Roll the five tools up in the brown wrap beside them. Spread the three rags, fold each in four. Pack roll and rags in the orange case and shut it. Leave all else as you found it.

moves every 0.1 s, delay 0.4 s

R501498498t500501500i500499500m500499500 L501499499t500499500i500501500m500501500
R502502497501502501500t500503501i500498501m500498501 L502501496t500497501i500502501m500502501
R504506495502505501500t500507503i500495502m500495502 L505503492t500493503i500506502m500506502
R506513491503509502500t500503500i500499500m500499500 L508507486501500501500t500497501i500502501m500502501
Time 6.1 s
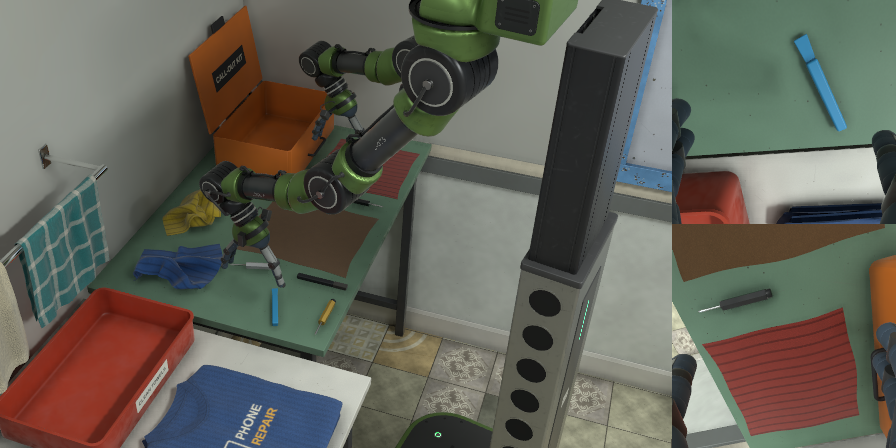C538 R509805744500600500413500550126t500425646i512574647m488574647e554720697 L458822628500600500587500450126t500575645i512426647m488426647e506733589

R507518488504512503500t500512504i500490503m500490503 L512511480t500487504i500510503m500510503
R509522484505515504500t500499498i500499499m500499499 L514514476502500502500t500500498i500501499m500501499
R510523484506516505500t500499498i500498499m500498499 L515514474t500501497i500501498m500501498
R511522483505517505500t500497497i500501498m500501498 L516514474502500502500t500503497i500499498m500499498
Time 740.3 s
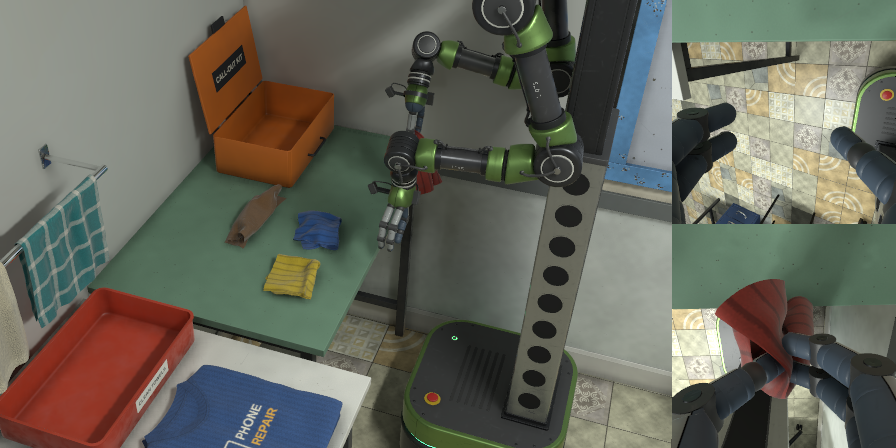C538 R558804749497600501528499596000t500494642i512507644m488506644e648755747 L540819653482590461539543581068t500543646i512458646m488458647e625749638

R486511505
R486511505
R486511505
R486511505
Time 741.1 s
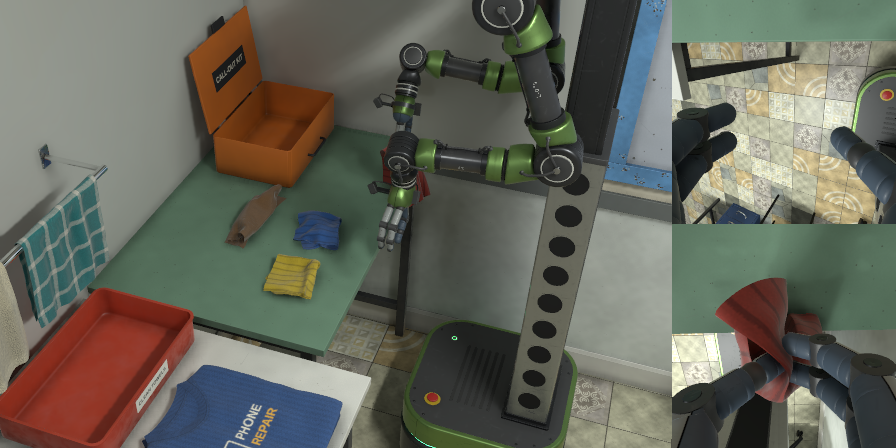C538 R549813752497600501528500596000t500494642i512507644m488506644e641757748 L539819653482590461539543581068t500543646i512458646m488458647e625749638

R486511505
R486511505
R486511505
R487512505
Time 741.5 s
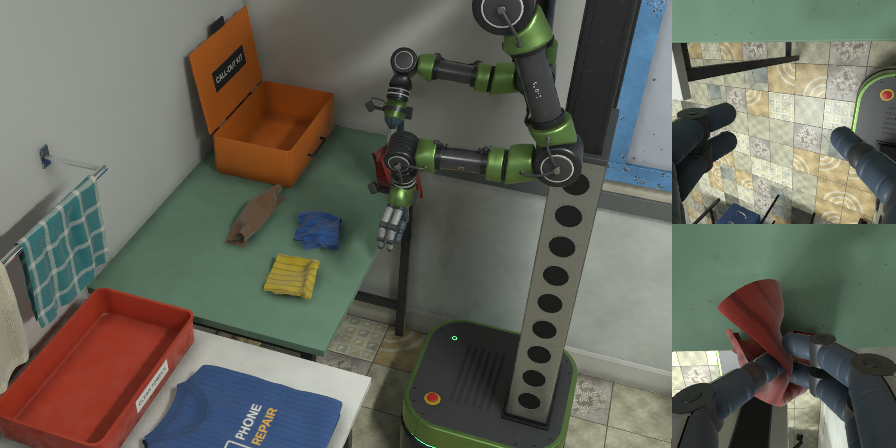C538 R544817754497600501528499596000t500494642i512507644m488506644e635757749 L539819653482590461539543581068t500543646i512458646m488458647e625749638

R487512505
R487513505
R487512505
R488513505
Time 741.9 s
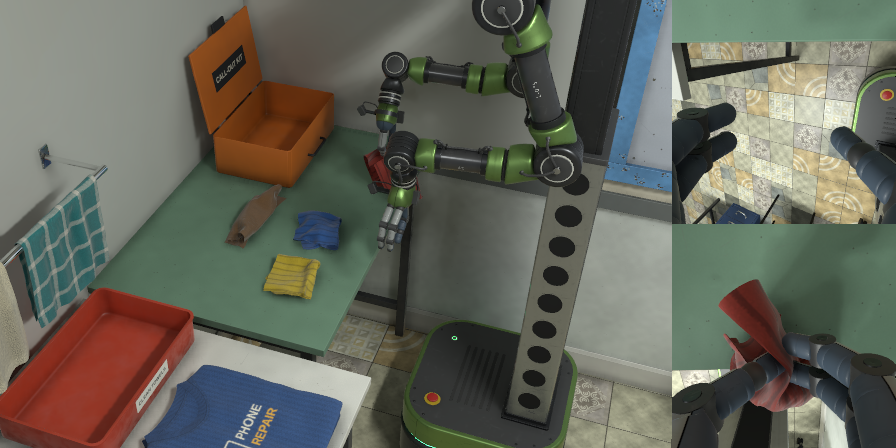C538 R539821756497600501528499596000t500494642i512507644m488506644e629758750 L539819653482590461539543581068t500543646i512458646m488458647e625749638

R488512505
R490510504
R492507502
R495504501
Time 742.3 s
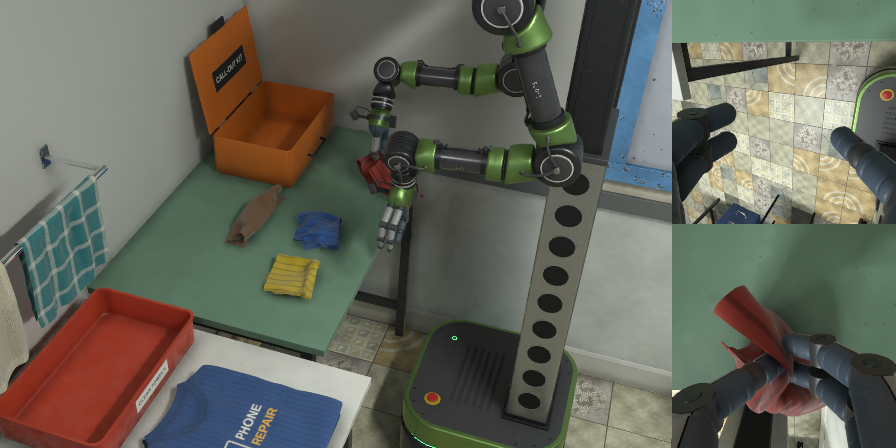C538 R533827758497600501528500596000t500494642i512507644m488506644e622758752 L539819653482590461540543581068t500543646i512458646m488458647e625749638

hold
hold
hold
hold
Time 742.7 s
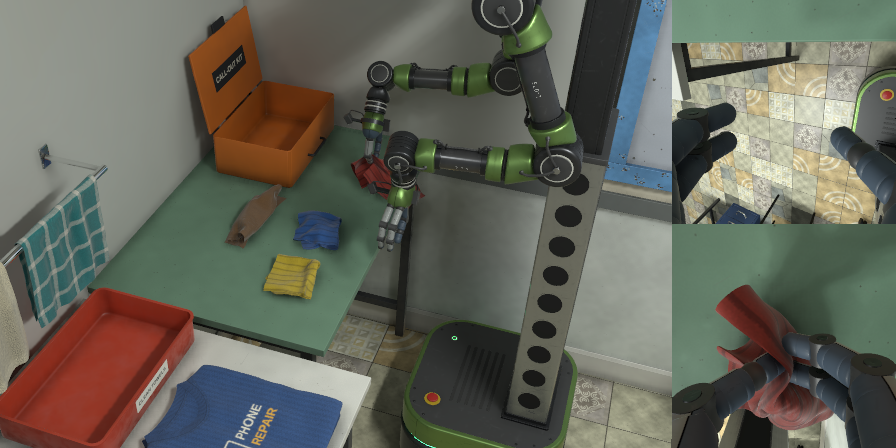C538 R530830759497600501528500596000t500494642i512507644m488506644e619758753 L539819653482590461540543581068t500543646i512458646m488458647e625749638

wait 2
L501500505501504500500t500501500i500499500m500499500
L501500512501508501500t500502500i500498500m500498500
L500500520502513501500
L500500526503517501500t500502500i500498500m500498500
L500500530504519501500
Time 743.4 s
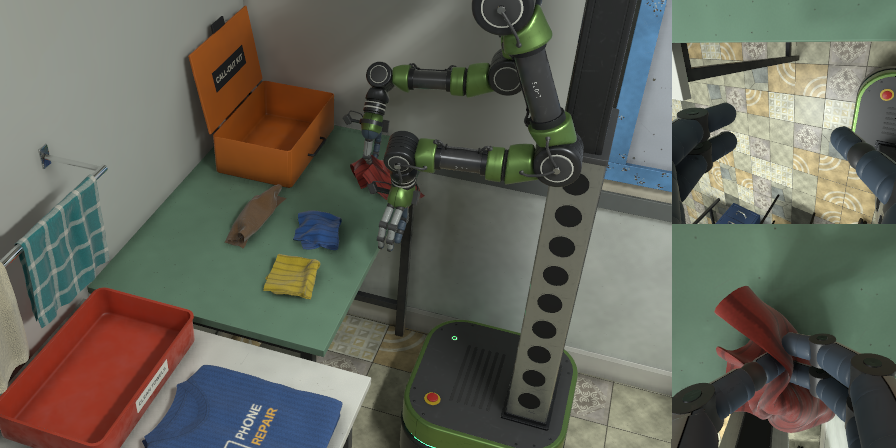C538 R530830759497600501528499596000t500494642i512507644m488506644e618757753 L539819653482590461540543581069t500543646i512458646m488458647e625749638

L500501531504520501500t500502500i500498500m500498500
L499501532504521501500t500501500
L499501532504521501500t500502500m500498500
L499500532504521502500t500501500i500499500
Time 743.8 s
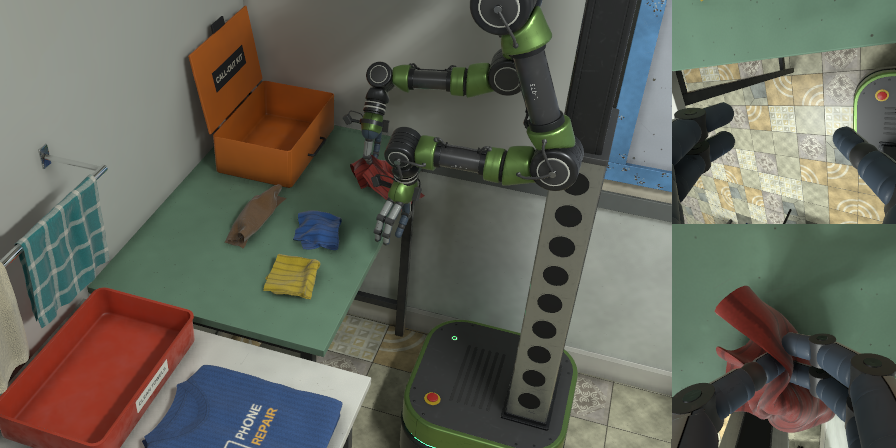C538 R530830759497600501528499596000t500494642i512507644m488506644e618757753 L539819661475591467552541575072t500545646i512456647m488456647e623749634

L500500531504520502500t500502500i500498500m500498500
L500501531504520502500t500501500
L500501531503520501500t500502500
L500502531503520502500t500501500i500499500m500499500
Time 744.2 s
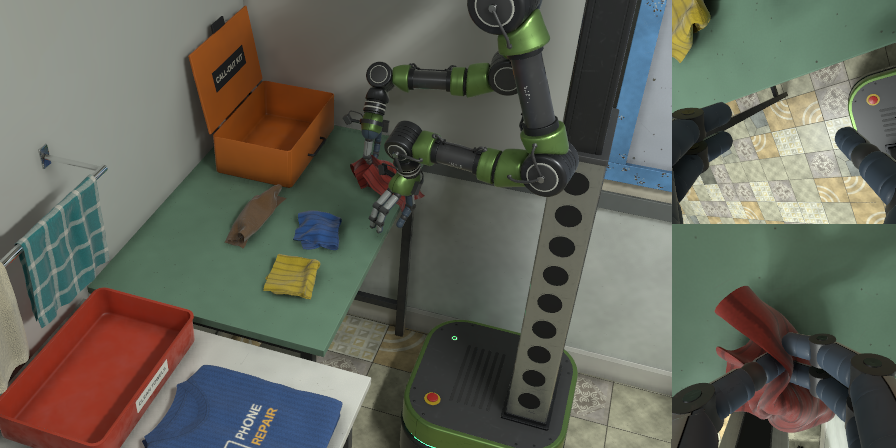C538 R530830759497600501528499596000t500494642i512507644m488506644e618757753 L538820672467592479569539561076t500547646i512454647m488454647e619750630

L501502530502520502500t500502500i500498500m500498500
L504504530501520504500
L508506529500520505500t500502500i500498500m500498500
L510507529498519507500
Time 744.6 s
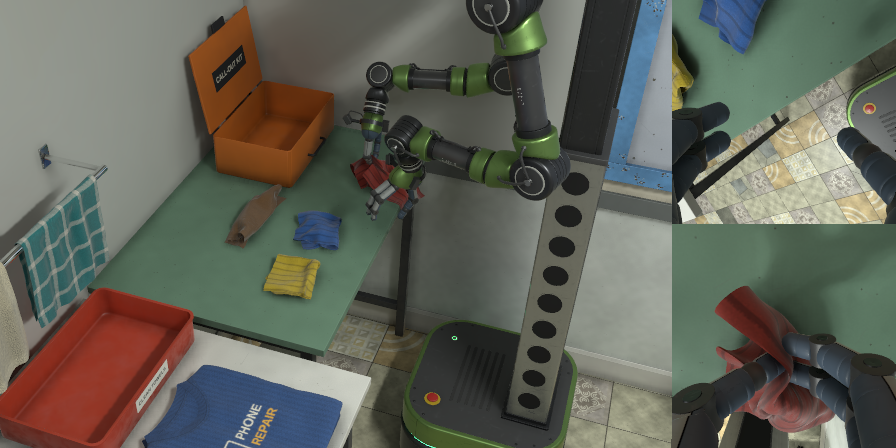C538 R530830759497600501528499596000t500494642i512507644m488506644e618757753 L538820684461592491581538544078t500549646i512453647m488453647e613752628

L512508528497519508500t500502500i500498500m500498500
L513509528497518509500
L513509527497518509500t500502500i500498500m500498500
L513509528497518510500
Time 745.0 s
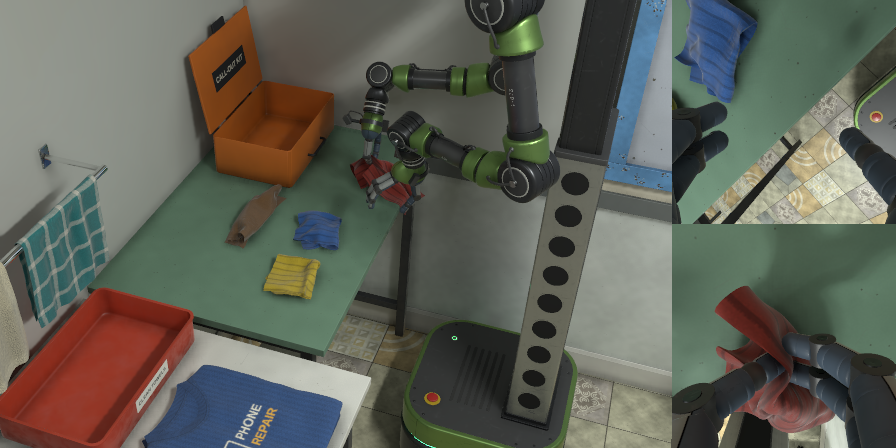C538 R530830759497600501528499596000t500494642i512507644m488506644e618757753 L539822695456590502588543523082t500550646i512451647m488451647e608753627

L513509528497518509500t500502500i500498500m500498500
L513510527497518509500
L513511527497517509500t500502500i500498500m500498500
L513514526498515509500i500498500m500498500
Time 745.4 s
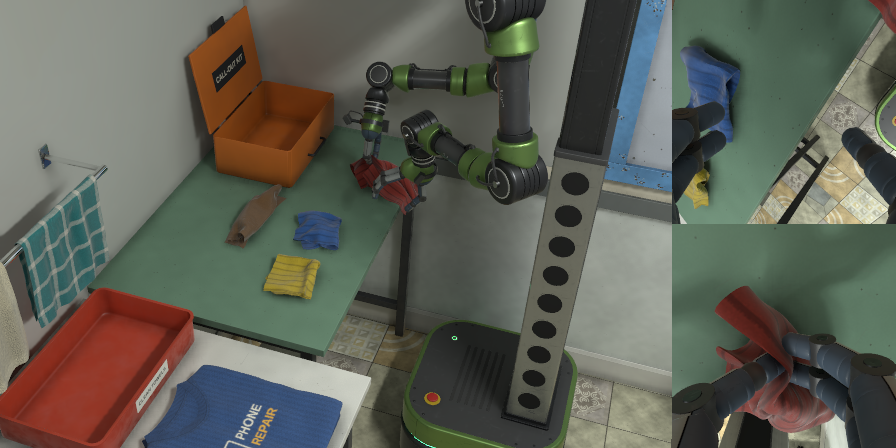C538 R530830759497600501528499596000t500494642i512507644m488506644e618757753 L543825705447585509585553501086t500552646i512449647m488449647e601754625

L513517525499512508500t500502500i500498500m500497500
L512521525500507507500i500498500m500498500
L511524524501504507500t500502500i500498500m500498500
L509526523501502506500
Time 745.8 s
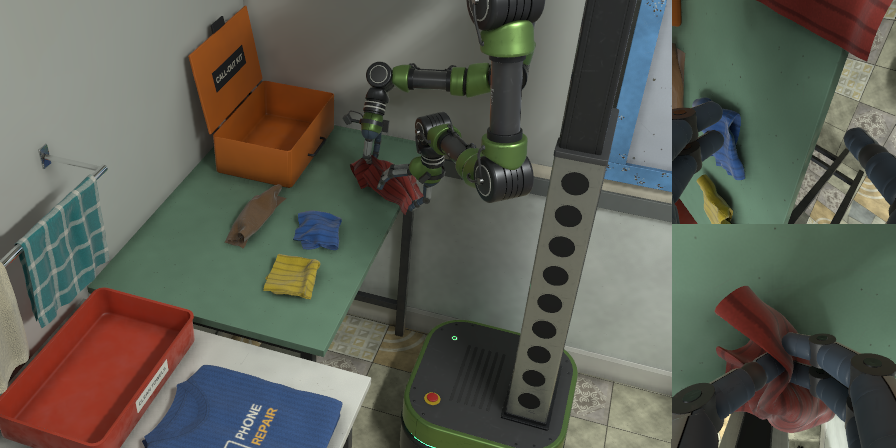C538 R530830759497600501528499596000t500494642i512507644m488506644e618757753 L548829715441578518576562482089t500554646i512448647m488448647e594755628

L505526521502501505500
L497524519
L489520517501500502500
L486513514
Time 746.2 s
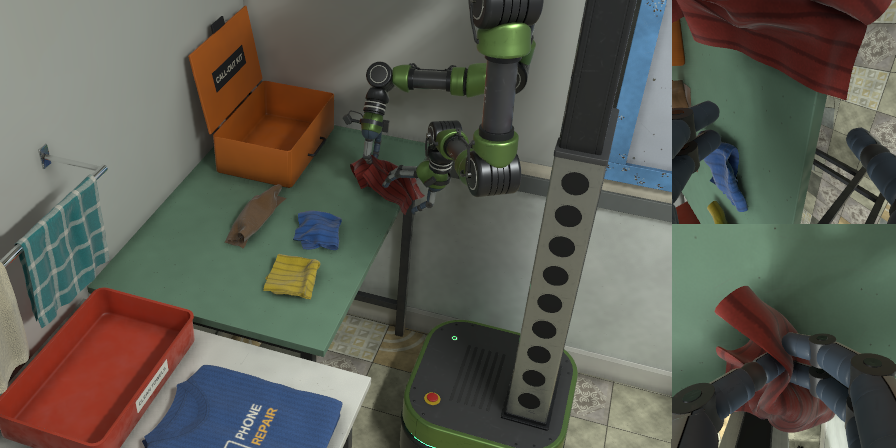C538 R530830759497600501528499596000t500494642i512507644m488506644e618757753 L551837724435572524568569475093t500556646i512446647m488445647e590757634

L486507510
L491503505
hold
hold
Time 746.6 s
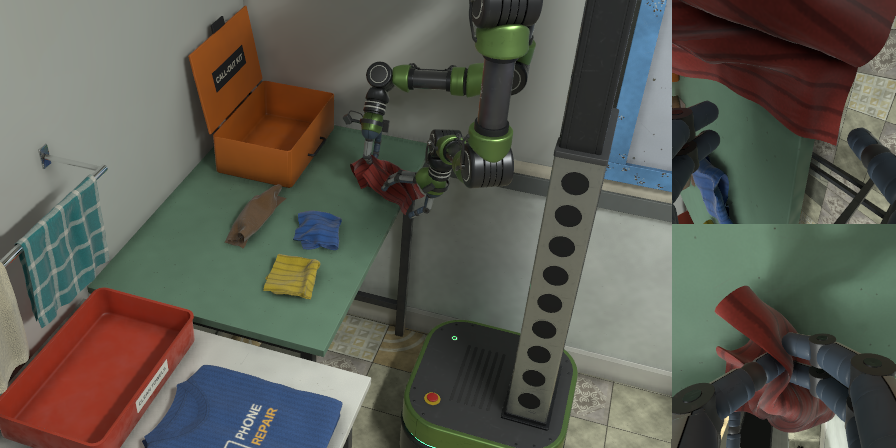C538 R530830759497600501528499596000t500494642i512507644m488506644e618757753 L550845731432569525565572476094t500556646i512445647m488445647e588758643

hold
hold
L500499500
L498500501
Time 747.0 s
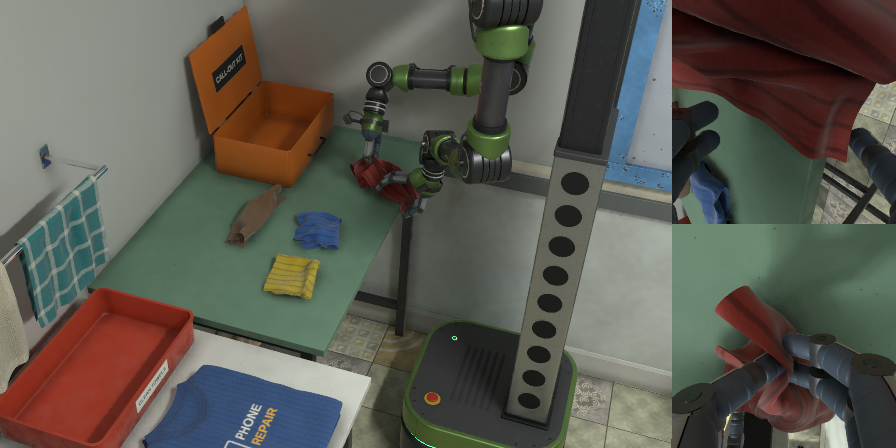C538 R530830759497600501528500596000t500494642i512507644m488506644e619757753 L546846733432569525565572476094t500556646i512445647m488445647e587758647

L497500502
L497500502
L498498502t500496500i500503500m500503500
L499497501t500498500i500502500m500502500
L501495500t500494500i500505500m500505500
L503495499t500498500i500502500m500502500
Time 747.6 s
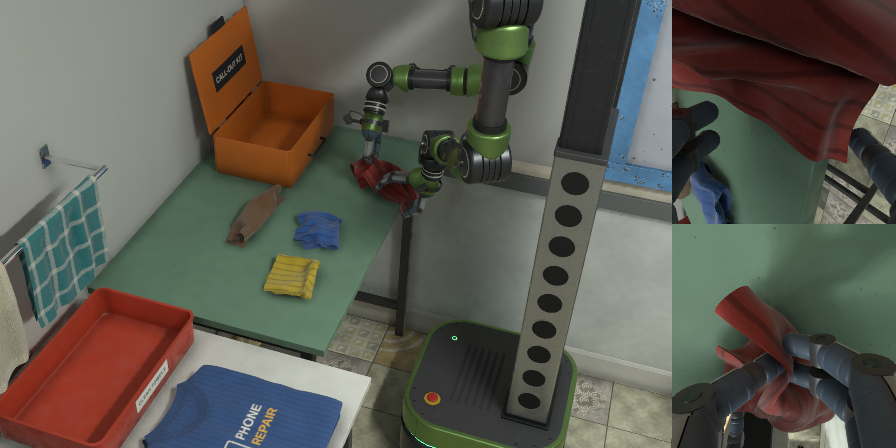C538 R530830759497600501528500596000t500494642i512507644m488506644e619757753 L546846733432569525565572476094t500556646i512445647m488445647e587758647

L504494498t500494500i500505500m500505500
L505494498t500488500i500510500m500509500
L505493498t500481499i500515500m500515500
L505494498t500486499i500511500m500511500
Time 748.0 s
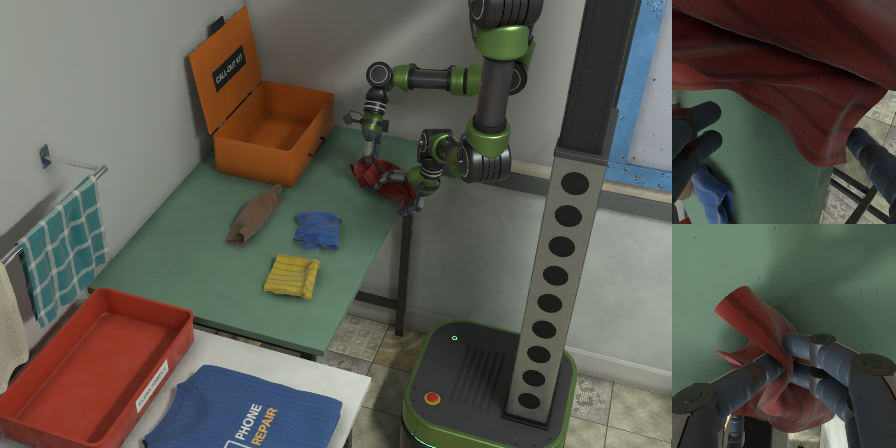C538 R530830759497600501528500596000t500494642i512507644m488506644e619757753 L545846734432569525565572476089t500553646i512448647m488447647e587758648

L504493498t500503500i500497500m500497500
L504493499t500504500i500497500m500497500
L504493498i500497500
L504493498t500495500i500505500m500505500
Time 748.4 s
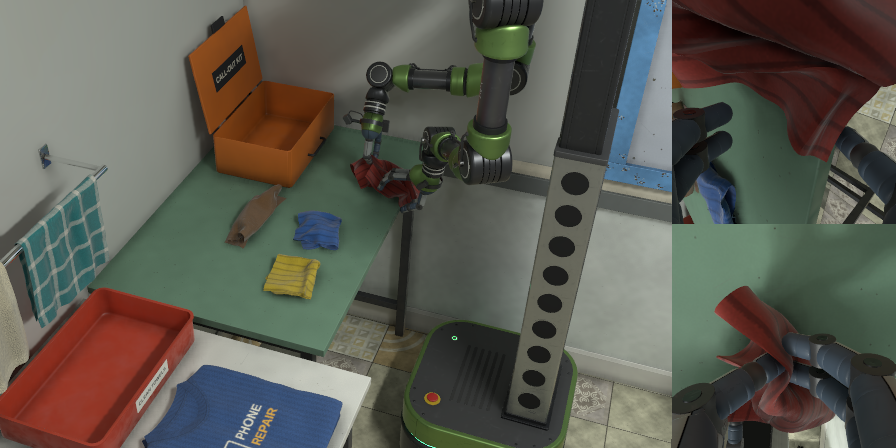C538 R530830759497600501528500596000t500494642i512507644m488506644e619757753 L547844733433570525565572476069t500544646i512458647m488457647e588758646

L504493498t500495500
L504493499t500495500i500505500m500505500
L503494499t500495500i500505500m500505500
L502496499t500494499i500504499m500504499
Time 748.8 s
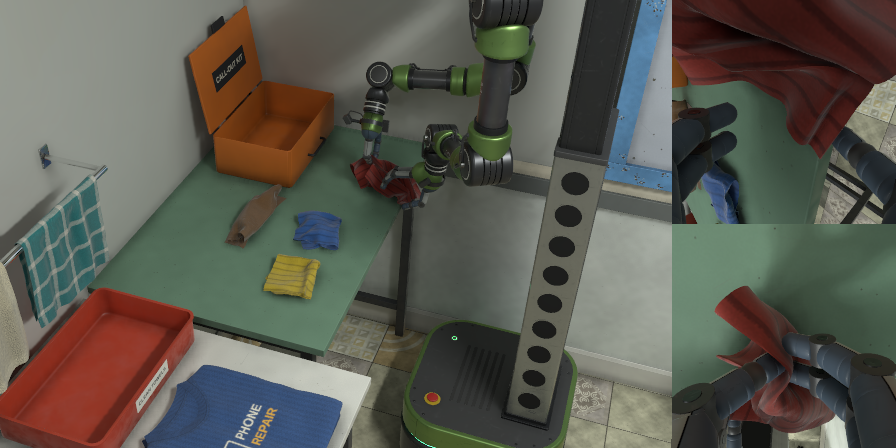C538 R530830759497600501528500596000t500494642i512507644m488506644e618757753 L548841733433570525565572476069t500544645i512458647m488458647e588758644

Lt500497500i500502500m500503500
Lt500493499i500506499m500506499
L501499499t500500501i500500501m500501500
Li500499500m500499500
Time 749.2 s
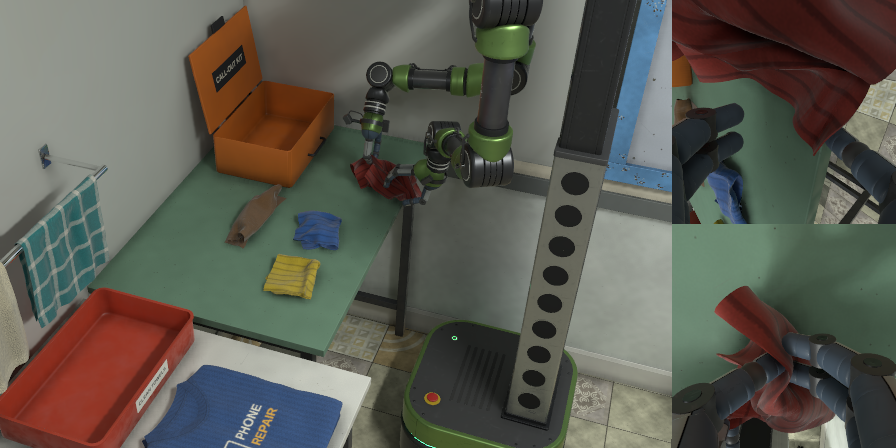C538 R530830759497600501528500596000t500494642i512507644m488506644e619757753 L549839733432569525565572476055t500537645i512465647m488464647e588758643

hold
hold
L500501500500500498500t500496499i500504500m500504500
L500502500499500497500i500503500m500502500
Lt500489498i500508499m500507499
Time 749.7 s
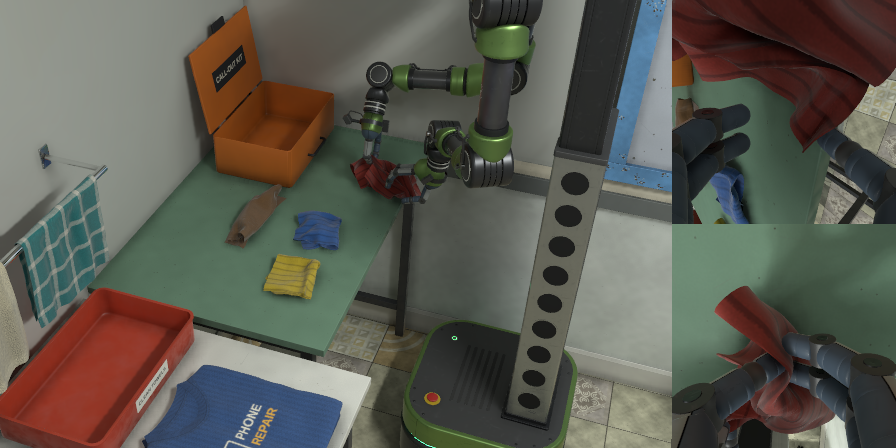C538 R530830759497600501528500596000t500494642i512507644m488506644e618757753 L549839732432569525565572476050t500534646i512466647m488467646e588758643

L501500500499500498500t500495500i500505500m500505500
L501501499499500498500t500496500i500505500
L501502499499500497500t500499501i500504501m500504501
L501502499499500497500t500497500i500502500m500502500
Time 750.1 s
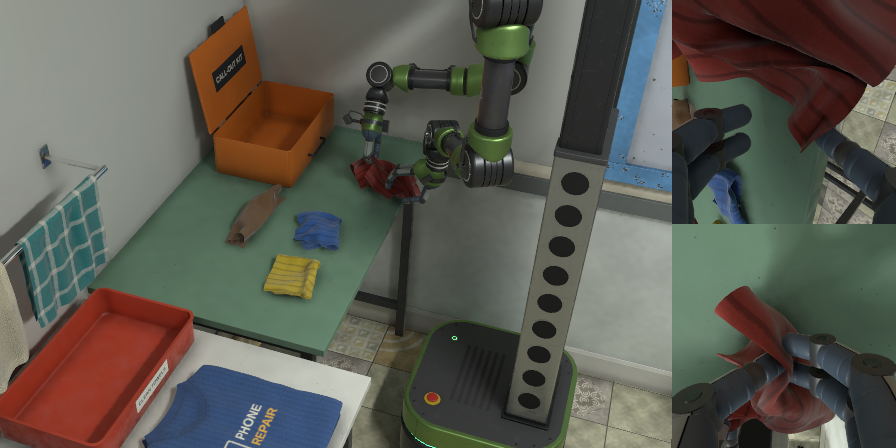C538 R530830759497600501528500596000t500494642i512507644m488506644e619757753 L549839733434571524567570475042t500529645i512470646m488469646e588758643

L501501500t500491497i500507498m500507498
L502502500500500498500t500496500i500505500m500505500
L502503499t500498501
L502502499500500499500i500502501m500503501
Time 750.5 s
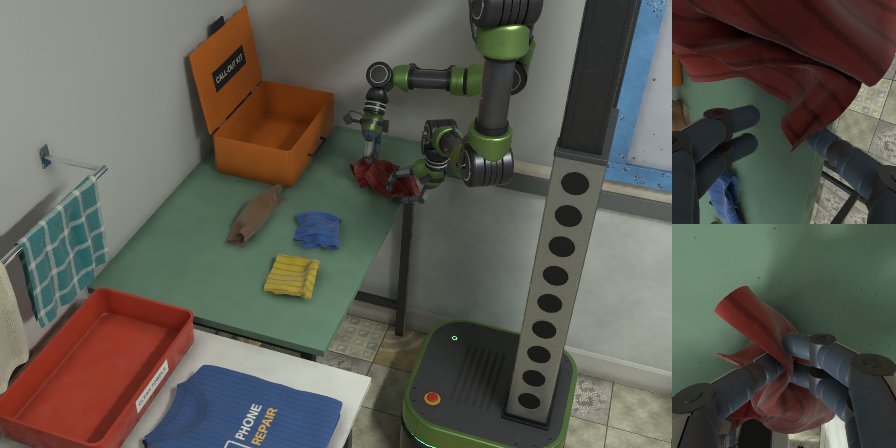C538 R530830759497600501528500596000t500494642i512507644m488506644e619757753 L549840732437574523569568474033t500525645i512475647m488475647e588758644

L502501499t500495499i500504499m500504499
L503501499t500498500i500503500m500503500
L504502498t500496500i500504500m500504500
Li500504501
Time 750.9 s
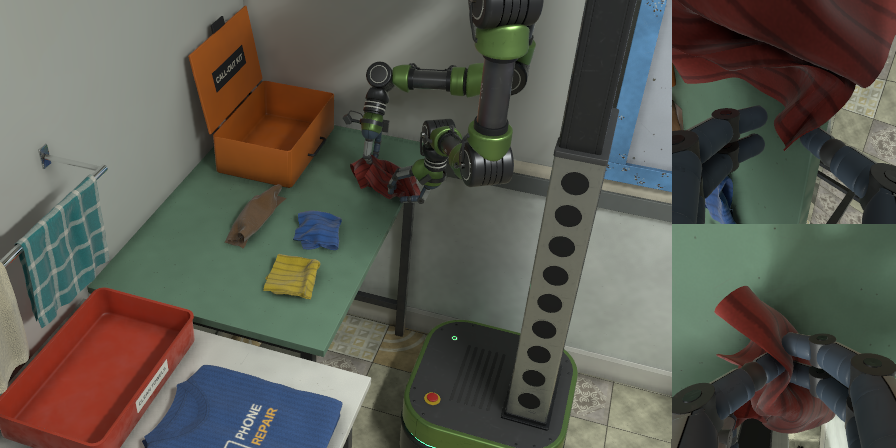C538 R530830759497600501528500596000t500494642i512507644m488506644e619757753 L550841732438575523570566474024t500520645i512480647m488479646e588758644

L503501498t500499500i500501500m500501500
L502501499t500492497i500507498m500506498
L503501499t500496501i500505500m500504501
L503502499
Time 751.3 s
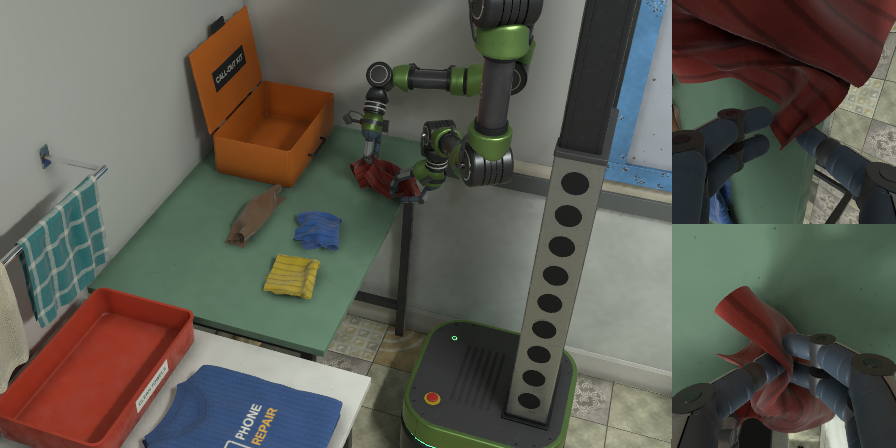C538 R530830759497600501528500596000t500494642i512507644m488506644e619757753 L550841732438575523570566474016t500517645i512484646m488483646e588758644

L504502499t500499502i500503501m500503501
Lt500495500i500505500m500506500
L502500499t500494500i500505500m500506500
Lt500494500i500506500m500506500
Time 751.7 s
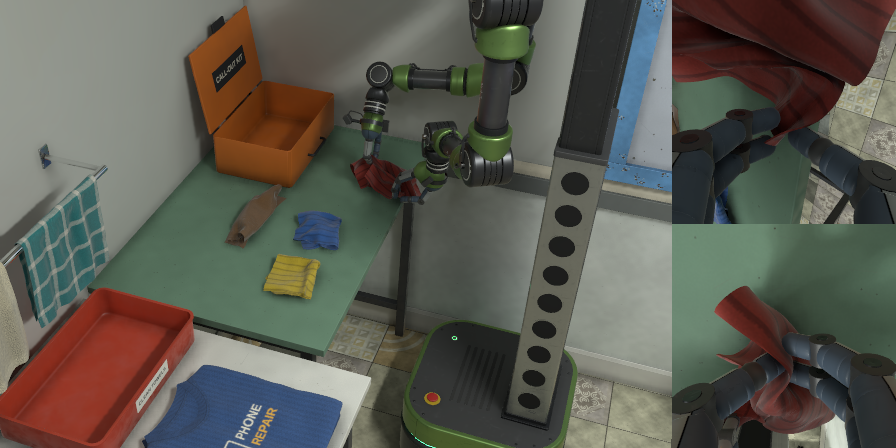C538 R530830759497600501528500596000t500494642i512507644m488506644e619757753 L551842732438575523570566474006t500512645i512489646m488487646e588758644

Lt500494500i500506500m500506500
Lt500494499i500506499m500507499
Lt500492496i500507497m500507497
Lt500483491i500514493m500514493
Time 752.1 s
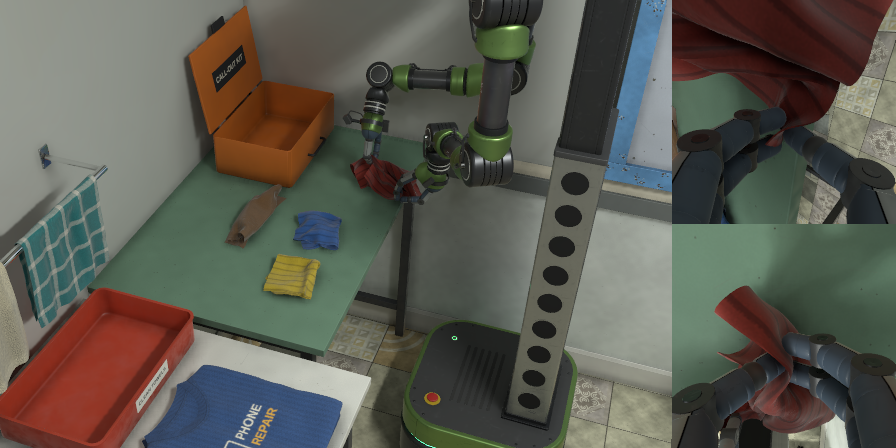C538 R530830759497600501528500596000t500494642i512507644m488506644e619757753 L552843732438575523570566474000t500508646i512493647m488492647e588758644

Lt500476486i500520490m500519490
Lm500519490
Li500519490
hold
hold
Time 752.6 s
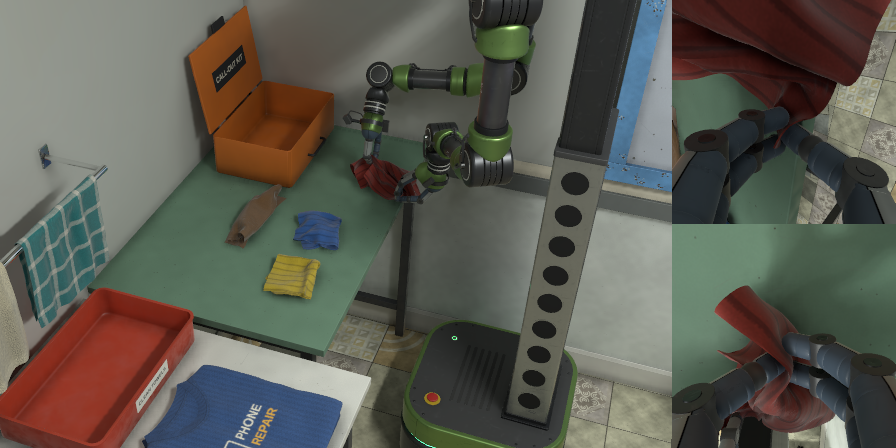C538 R530830759497600501528500596000t500494642i512507644m488506644e619757753 L552843732438575523570566474000t500505646i512495647m488496647e588758644

hold
R500501499 L500499497
R500502497 L500498495
R499504496 L499498492
R498505494 L499497490
R497506494 L499497488
R497506494 L498497488
R497507494 L498498487
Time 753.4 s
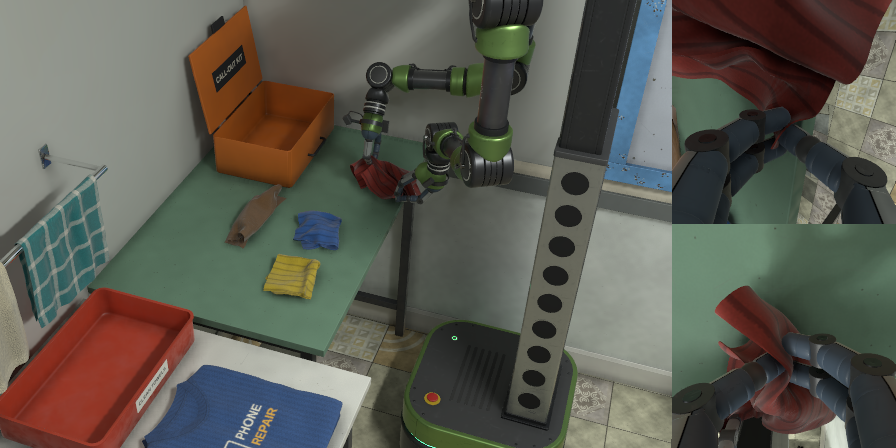C538 R530830759497600501528500596000t500494642i512507644m488506644e618757753 L552842731438575523570566474000t500503645i512496647m488496647e588758643

R497507494 L498499487499500500500
R497506494 L497499488
R497506493 L497499488
R497506493 L497499488500500499500
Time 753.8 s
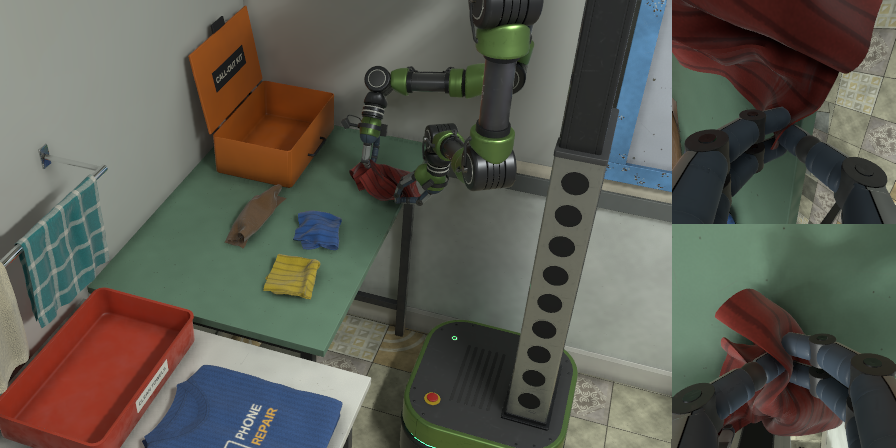C538 R529832757497600501528499596000t500494642i512507644m488506644e617757753 L551841727438575523570566474000t500503645i512496647m488496647e589757640

R497505493 L497499488
R497504492 L497500488
R497504492 L497500488
R497504492 L497500488
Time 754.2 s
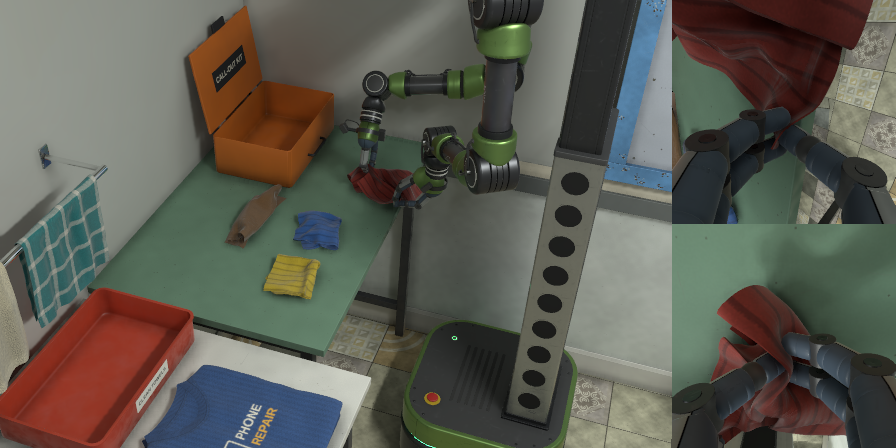C538 R527835755497600501528499596000t500494642i512507644m488506644e615757754 L550841722438575523571566473000t500503645i512496647m488496647e590757635

R498505492 L497499489
R498505492 L498500488
R497504493 L498500488
R497503494 L498500490
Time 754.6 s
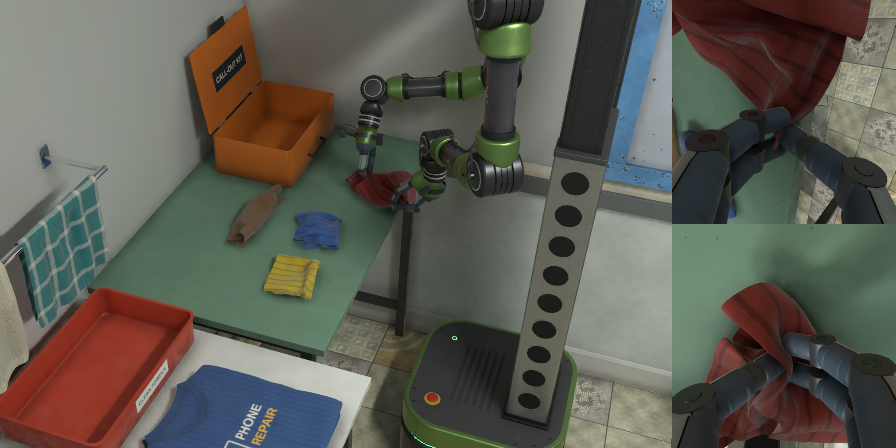C538 R526837752497600501528499596000t500494642i512507644m488506644e614757754 L548841719439576523571565473000t500503645i512496647m488496647e591757633

R498503495 L498499493
hold
L500499498
hold
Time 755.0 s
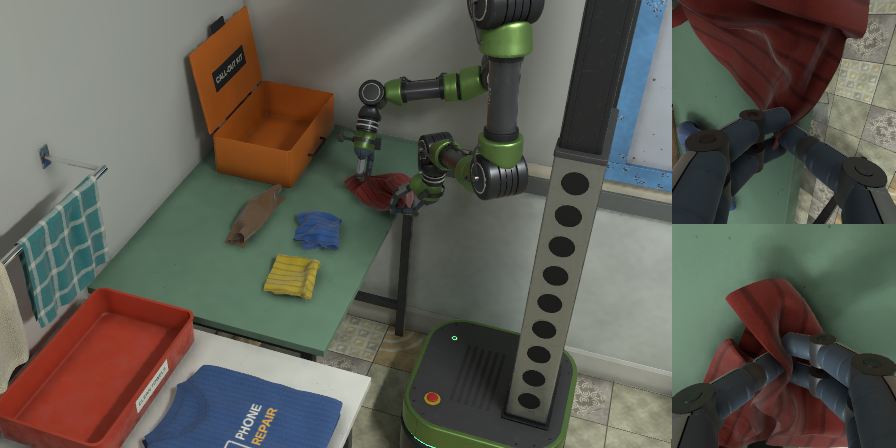C538 R524839750497600502528499596000t500494642i512507644m488506644e612757753 L547841714439576523571565473000t500503645i512496647m488496647e593756630

hold
hold
L501500499500500499500
hold
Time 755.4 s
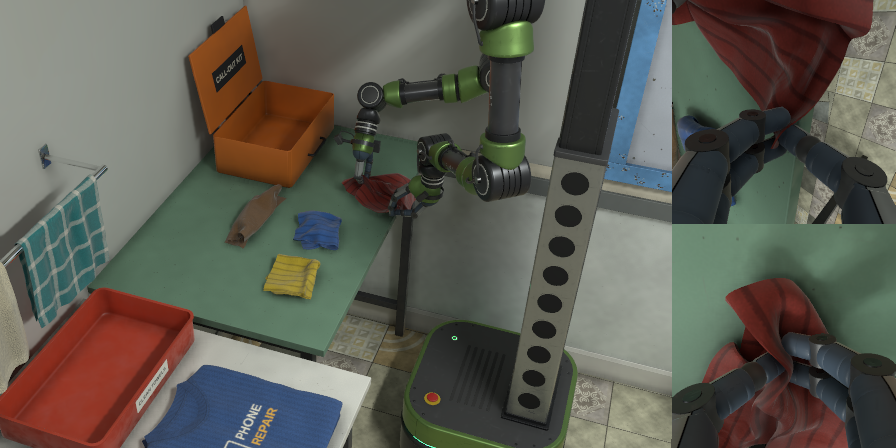C538 R524840749497600501528499596000t500494642i512507644m488506644e612757753 L546841713439576523571565473000t500503645i512496647m488496647e594756629

hold
Rt500511495i500490496m500491496
Rt500503499i500497499m500498499
Rt500494502i500504501m500505501
Rt500491503i500507502m500508502
Rt500490504i500507502m500508502
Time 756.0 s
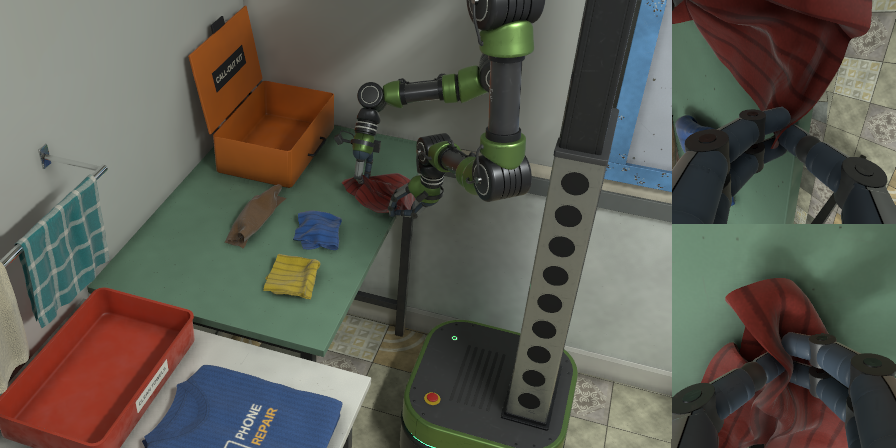C538 R524840749497600501528499596000t500494642i512507645m488506645e612757753 L546841713440577523572564473000t500503645i512496647m488496647e594756629

Rt500495502m500505501
Rt500491501i500509501m500509501
Rt500491500i500509500m500509500
hold
hold
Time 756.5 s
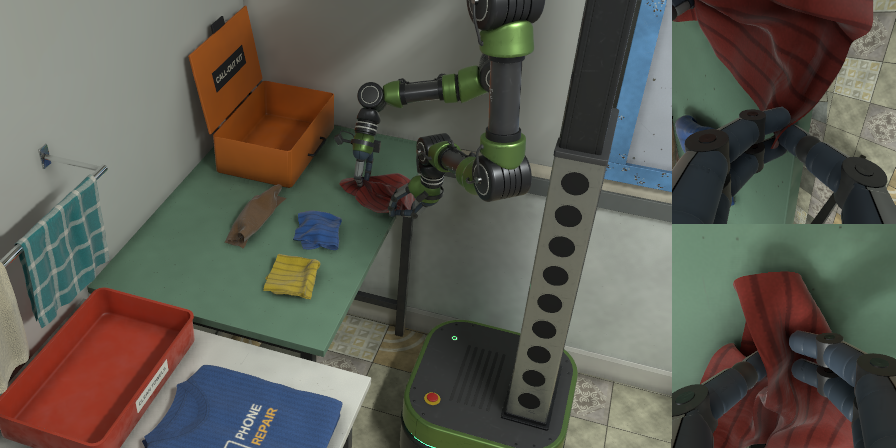C538 R524840749497600501528499596011t500485645i512513646m488513646e612757753 L546841713440577523572564473000t500503645i512496647m488496647e594756629

hold
hold
R501498499t500495500i500506500m500505500
R501495499
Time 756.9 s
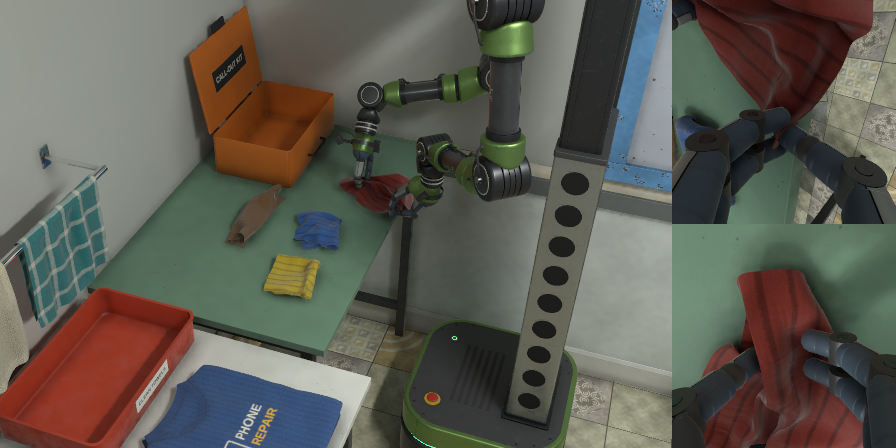C538 R524840749497600501528499596030t500476646i512522647m488523646e612757753 L546841713440577523572564473000t500503645i512496647m488496647e594756629

R501494499
R501495500m500502500
hold
hold
hold
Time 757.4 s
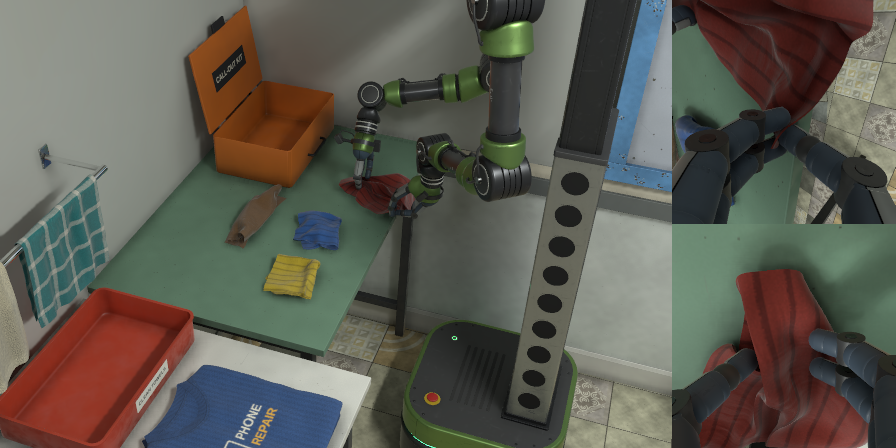C538 R524839748497600501528499596039t500472646i512528647m488527646e612757753 L546841713440577523572564473000t500503645i512496647m488496647e594756629

R502494501t500497500i500503500m500503500
R504487503500499501500t500496500m500504500
R506481505501497501500t500492500i500507500m500508500
R509478507502494502500t500497500i500503500m500504500
R512480508503491503500t500494500i500506500m500506500
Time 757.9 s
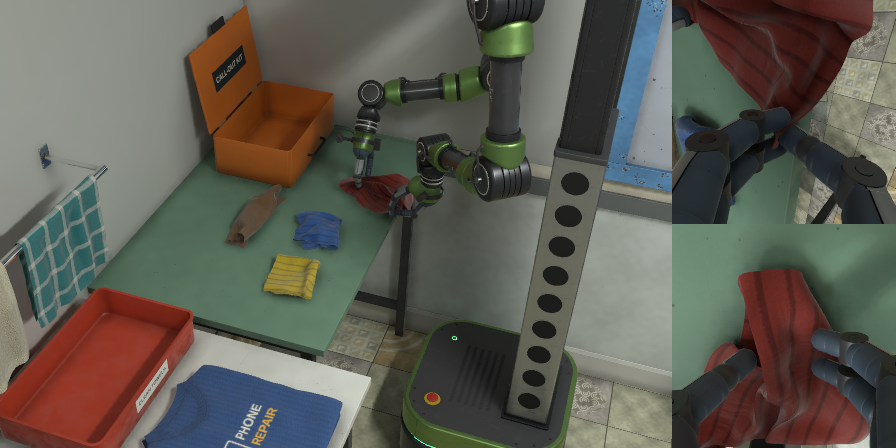C538 R524838748497600501528499596040t500471646i512528647m488528646e612757753 L546841713440577523572564473000t500503645i512496647m488496647e594756629

R514484509504487505500t500497500
R515489509505484505500t500494500i500506500m500506500
R515492510506482506500t500497500m500503500
R516493510506482506500t500495500i500505500m500505500
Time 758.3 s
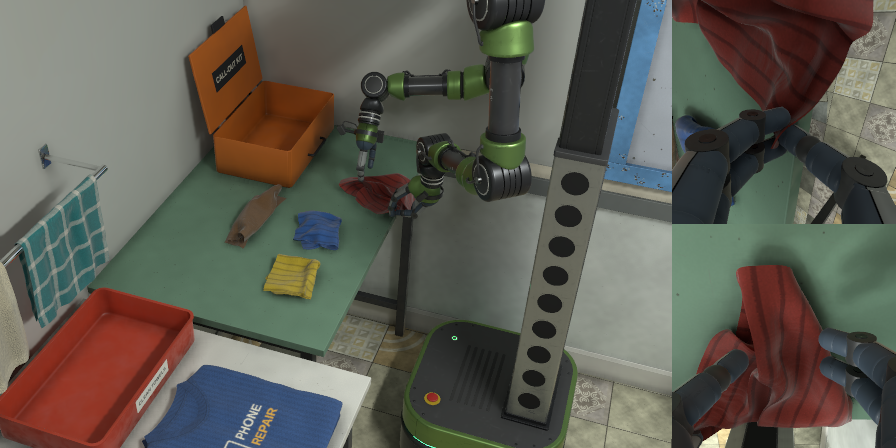C538 R526832750495600503523499597052t500465646i512533647m488534647e616757753 L546841713440577523572564473000t500503645i512496647m488496647e594756629

R517494510506482506500i500504500
R517494510506481506500t500495500i500504500m500505500
R517494510506481506500i500504500m500504500
R516494510507481506500t500496500i500504500m500504500
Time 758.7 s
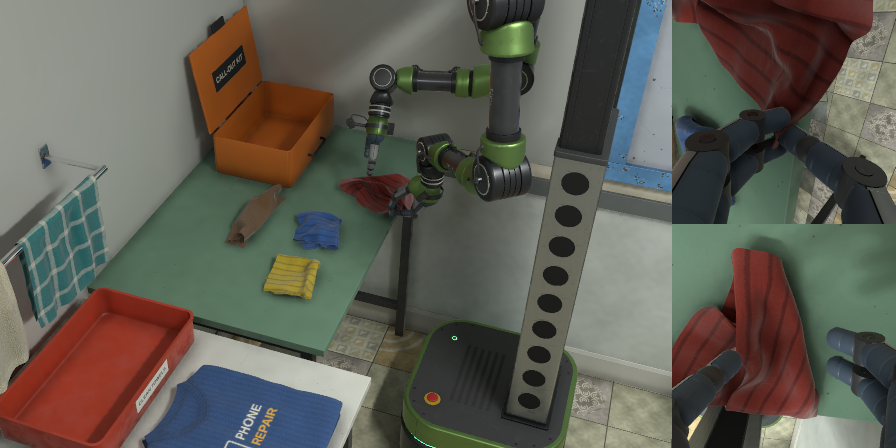C538 R531828754487599507504493600062t500460646i512539647m488539647e622758752 L546841713440577523572564473000t500503645i512496647m488496647e594756629

R517495509507482506500t500496500i500504500m500504500
R517496508507482506500i500504500
R518497507508482505500t500496500i500504500m500504500
R518499504509482505500
